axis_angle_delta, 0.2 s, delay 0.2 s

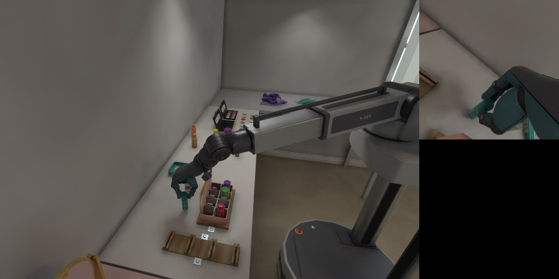R 786 311 861, 0 0 -100, 100 -3 0, 18, tips 15 30 121, 24 63 123, 7 64 122, -9 30 74, -18 31 67. Base. Camera 602 887 1391, 15 -88 -46, -98 -18 2

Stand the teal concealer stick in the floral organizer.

position: 0.0 0.0 1.1; gripper: 1.6; thumb: 0.0 0.1 0.0; index: 0.0 0.0 0.0; middle: 0.0 -0.1 0.0; ring: 0.0 0.0 -0.2; little: 0.0 0.0 0.0
base: 0.0 0.0 0.0
